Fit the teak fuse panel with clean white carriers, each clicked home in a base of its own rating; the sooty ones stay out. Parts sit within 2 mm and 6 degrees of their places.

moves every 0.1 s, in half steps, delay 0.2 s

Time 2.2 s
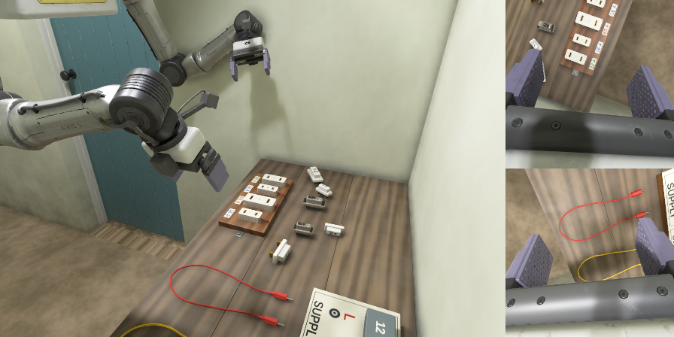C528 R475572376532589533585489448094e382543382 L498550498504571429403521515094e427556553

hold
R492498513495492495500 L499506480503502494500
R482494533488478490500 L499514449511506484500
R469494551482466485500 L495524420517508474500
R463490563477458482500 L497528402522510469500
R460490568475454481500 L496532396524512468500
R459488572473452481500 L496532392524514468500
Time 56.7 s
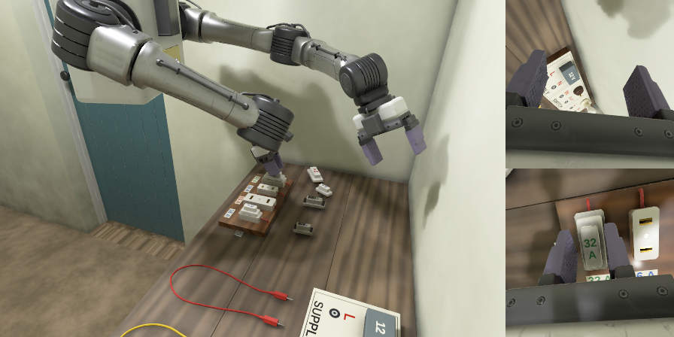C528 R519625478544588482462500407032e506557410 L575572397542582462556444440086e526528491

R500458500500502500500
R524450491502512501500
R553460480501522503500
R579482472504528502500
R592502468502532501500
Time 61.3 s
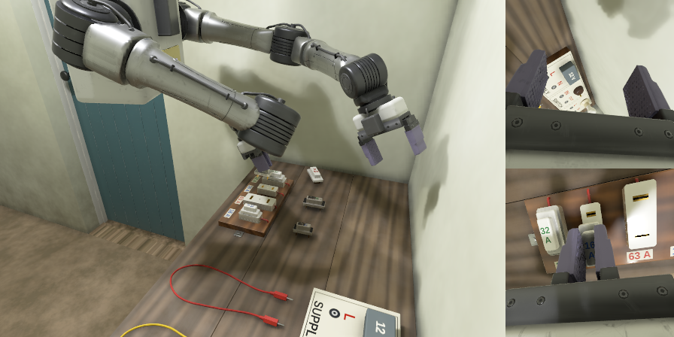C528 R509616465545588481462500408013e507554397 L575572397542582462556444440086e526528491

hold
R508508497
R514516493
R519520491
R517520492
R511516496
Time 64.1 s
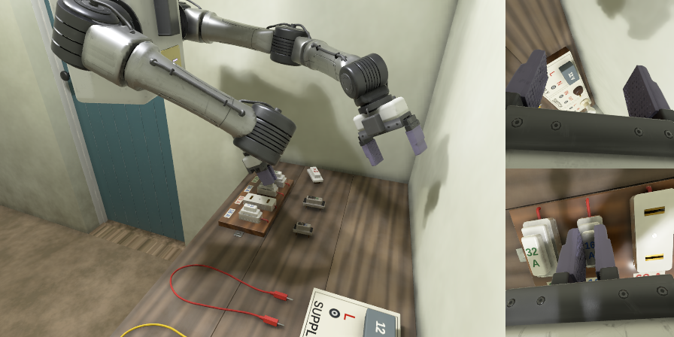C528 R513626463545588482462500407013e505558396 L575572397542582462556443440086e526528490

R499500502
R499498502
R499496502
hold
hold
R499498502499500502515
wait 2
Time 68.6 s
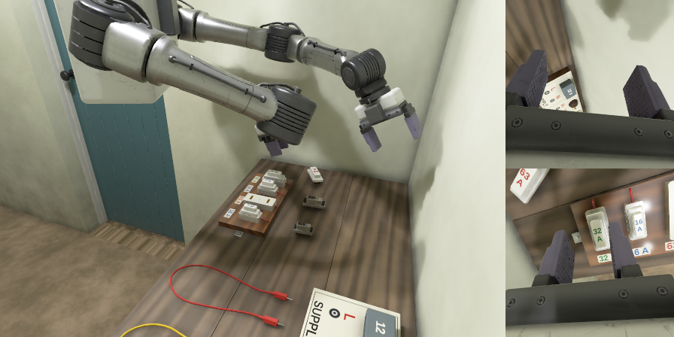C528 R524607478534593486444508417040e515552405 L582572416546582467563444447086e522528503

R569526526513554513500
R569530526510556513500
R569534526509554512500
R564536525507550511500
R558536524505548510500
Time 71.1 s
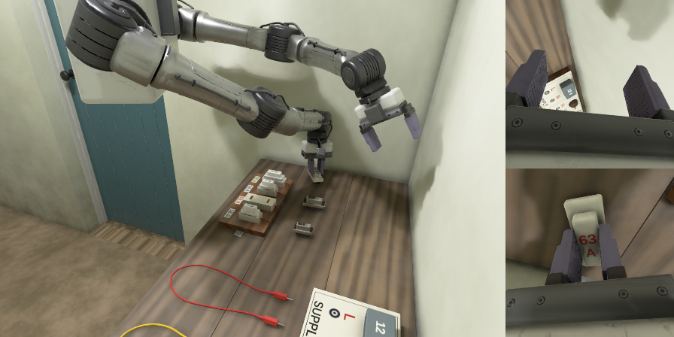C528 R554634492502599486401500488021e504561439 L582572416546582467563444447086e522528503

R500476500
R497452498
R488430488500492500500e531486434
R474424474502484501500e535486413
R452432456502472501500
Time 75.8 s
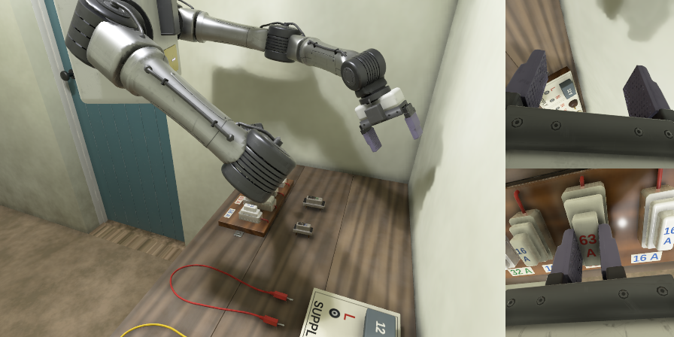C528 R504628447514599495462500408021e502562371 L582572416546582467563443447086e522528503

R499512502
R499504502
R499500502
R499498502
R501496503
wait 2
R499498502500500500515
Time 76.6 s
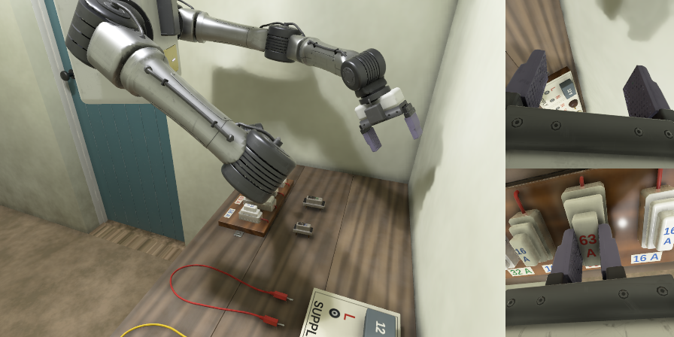C528 R504628447514599495462500408021e502562371 L582572416546582467563444447086e522528503

hold
R499500502
hold
R500500500
R501500498
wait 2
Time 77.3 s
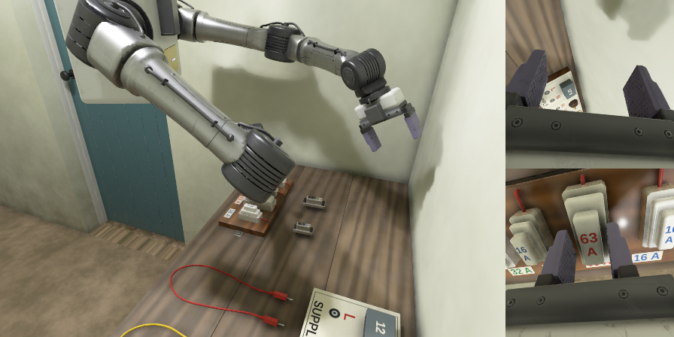C528 R504628448514599495462500408036e502562371 L582572416546582467563444447086e522528503

hold
R497480501
R496456502500500500534
R492432505
R488420504
R482416506
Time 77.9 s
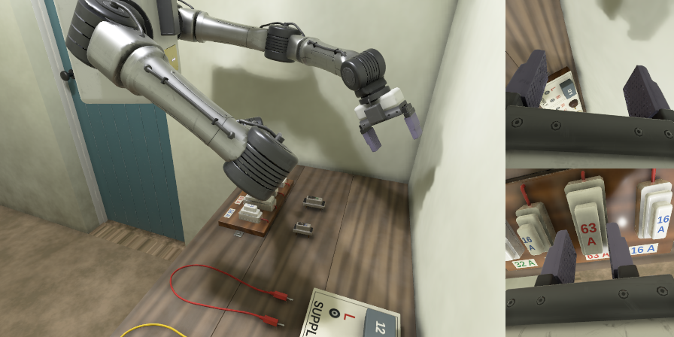C528 R503620448514599495462500408036e503559370 L582572416546582467563444447086e522528503

R481420507
R483434508
R486452508
R492476502
R497492501
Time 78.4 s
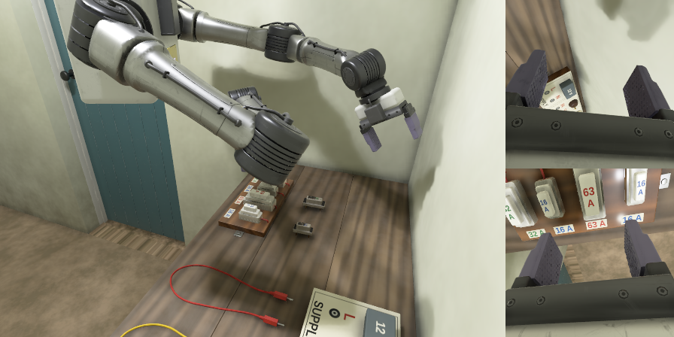C528 R499601450514599495462500407070e508553372 L582572416546582467563444447086e522528503

hold
hold
hold
hold
hold
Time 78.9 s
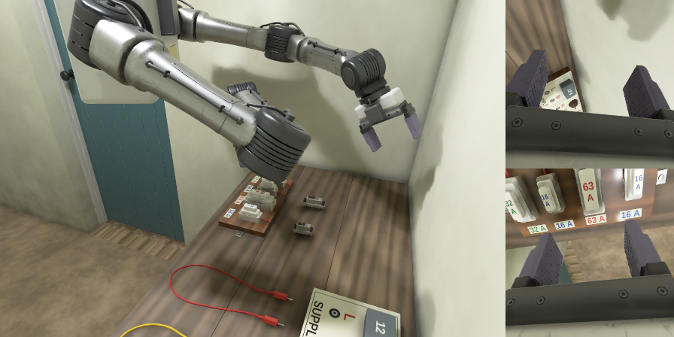C528 R498600450514599495462500408070e508553372 L582572416546582467563444447086e522528503

hold
hold
hold
hold
hold
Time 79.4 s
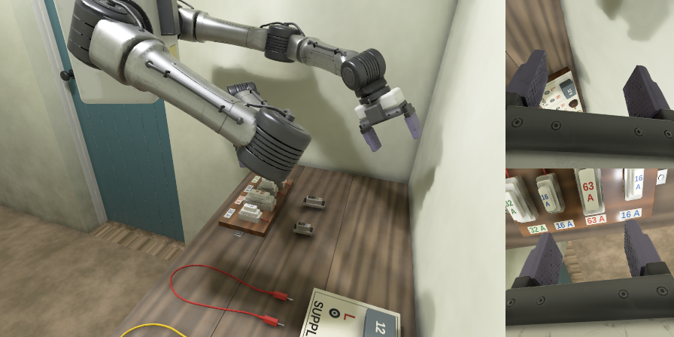C528 R498600450514599495462500408070e508553372 L582572416546582467563444447086e522528503

done
